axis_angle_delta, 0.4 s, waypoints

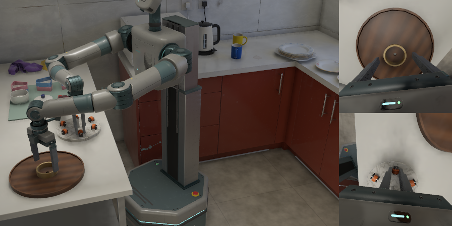R 544 29 44, 0 0 -100, 95 -32 0, 25. L 798 211 62, 0 0 -100, -26 97 0, 120. Base. Camera 1265 1701 1104, -53 -70 -48, -79 61 0

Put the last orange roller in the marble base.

right position: 0.0 0.0 -0.5; gripper: 0.0
left position: 0.0 0.0 0.0; rotation: 1.00 0.02 0.03 0.1
base: 0.0 0.0 0.0
